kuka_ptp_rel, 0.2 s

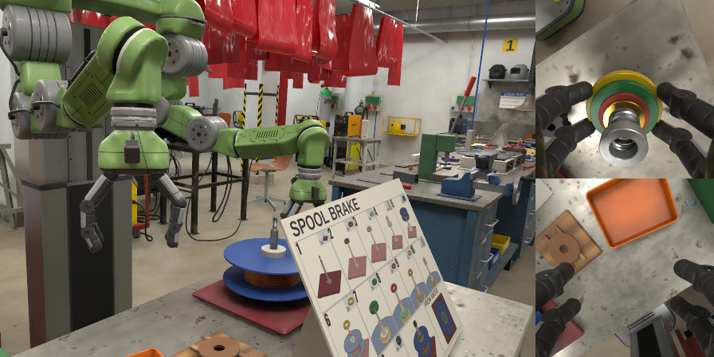R joints 10 1 86 25 126 138 -118, 564 -295 1054, 8 -5 -100, -58 -82 0, 84, tips 18 -50 147, 18 50 147, -18 50 147, -18 -50 147. L joints 14 -24 83 40 137 123 2, 471 294 909, 0 0 -100, 52 85 0, 52, tips 20 34 146, 18 -35 146, -18 -34 146, -18 33 146. Torso joints 773. Base. Camera 1067 -647 1254, -60 78 -18, 78 62 5

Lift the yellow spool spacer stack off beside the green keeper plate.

R: GRIP(84.4)
L: PTP_REL {A1 1.97, A2 0.28, A3 -2.73, A4 0.14, A5 2.48, A6 -3.52, A7 -2.52}
L: GRIP(37.4)
